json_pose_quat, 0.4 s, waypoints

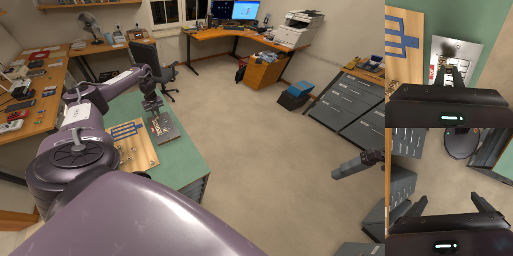R 387 -218 380, 0 0 -100, 0 100 0, 110. L 464 569 85, 0 0 -100, 93 -37 0, 18. Base. Head 35 50. Camera 118 46 661, 52 37 -77, 57 -82 0
{"right": {"position": [0.387, -0.218, 0.380], "rotation": [0.000, 0.000, -1.000, 0.000], "gripper": 0.110}, "left": {"position": [0.464, 0.569, 0.085], "rotation": [0.001, 0.828, 0.560, -0.002], "gripper": 0.018}, "base": [0.000, 0.000, 0.000], "head": [0.612, 0.873]}

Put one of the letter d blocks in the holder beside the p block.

{"right": {"position": [0.386, -0.217, 0.380]}, "left": {"position": [0.480, 0.569, 0.077], "rotation": [0.000, 0.854, 0.520, 0.001], "gripper": 0.010}, "head": [0.610, 0.873]}
